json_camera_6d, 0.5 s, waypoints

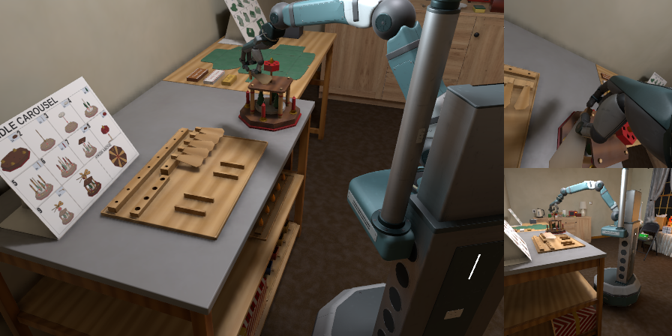R -4 -321 1374, -6 85 53, -63 -44 64, 8, tips 18 31 107, 18 62 108, 7 45 63. Base. Camera 1486, -1 -83 -56
{"arm": {"position": [-0.004, -0.321, 1.374], "rotation": [-0.775, 0.296, -0.559, -0.630, -0.439, 0.641], "gripper": 0.008, "thumb": [0.018, 0.031, 0.107], "index": [0.018, 0.062, 0.108], "middle": [0.007, 0.045, 0.063]}, "base": [0.000, 0.000, 0.000]}

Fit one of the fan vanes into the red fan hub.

{"arm": {"position": [0.070, -0.392, 1.427], "rotation": [-0.868, 0.218, -0.446, -0.493, -0.487, 0.721], "gripper": 0.000, "thumb": [0.019, 0.040, 0.101], "index": [0.020, 0.050, 0.102], "middle": [0.007, 0.045, 0.063]}, "base": [0.000, 0.000, 0.000]}
